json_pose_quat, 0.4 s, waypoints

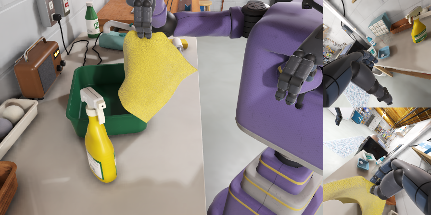R 530 -291 368, 14 11 -98, 79 59 18, 2, tips 15 22 105, 26 40 107, 7 40 107. L 448 54 340, 0 0 -100, -100 0 0, 83, tips 17 11 104, 26 -92 107, 7 -92 107. Camera 931 185 591, -57 -58 -58, -72 69 1
{"right": {"position": [0.530, -0.291, 0.368], "rotation": [0.039, 0.444, 0.891, 0.084], "gripper": 0.002, "thumb": [0.015, 0.022, 0.105], "index": [0.026, 0.040, 0.107], "middle": [0.007, 0.040, 0.107]}, "left": {"position": [0.448, 0.054, 0.340], "rotation": [0.000, 0.707, -0.707, -0.001], "gripper": 0.083, "thumb": [0.017, 0.011, 0.104], "index": [0.026, -0.092, 0.107], "middle": [0.007, -0.092, 0.107]}}

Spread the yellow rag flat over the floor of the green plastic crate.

{"right": {"position": [0.533, -0.393, 0.373], "rotation": [0.044, 0.537, 0.839, 0.073], "gripper": 0.000, "thumb": [0.018, 0.036, 0.102], "index": [0.026, 0.031, 0.102], "middle": [0.007, 0.035, 0.104]}}
